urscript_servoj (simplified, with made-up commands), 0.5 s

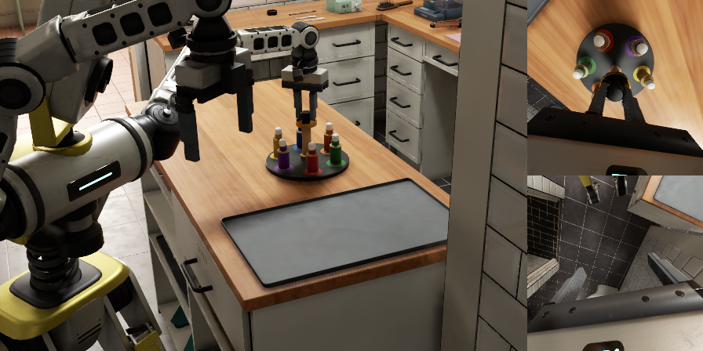R joints 152 -6 -131 51 -18 105 -137, 403 5 432, 0 0 -100, 0 100 0, 110. L joints 57 120 -79 53 114 -85 33, 36 762 143, 0 0 -100, -99 -17 0, 28. Torso joints 387. Base. Camera 1071 -747 848, -56 71 -43, 80 60 -5
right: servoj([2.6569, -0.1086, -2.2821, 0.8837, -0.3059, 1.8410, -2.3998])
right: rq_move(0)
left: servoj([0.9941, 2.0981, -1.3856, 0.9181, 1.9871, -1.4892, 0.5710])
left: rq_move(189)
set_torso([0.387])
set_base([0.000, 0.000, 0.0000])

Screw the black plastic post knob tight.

left: servoj([1.1063, 2.0858, -1.3667, 0.9133, 1.8735, -1.5444, -0.5205])
left: rq_move(209)
